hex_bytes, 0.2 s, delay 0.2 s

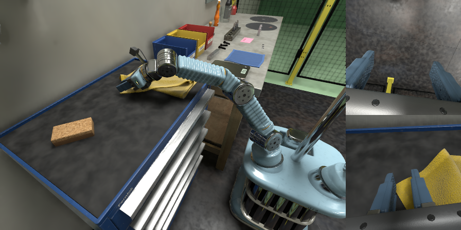R -210 357 584, -83 51 21, 24 0 97, 28. L 641 398 50, 0 100 0, 87 0 -49, 94. Camera 1346, -1 66 75, 100 2 0

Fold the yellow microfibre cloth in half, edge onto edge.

7BE80B830800800800B4A800800800800800800000
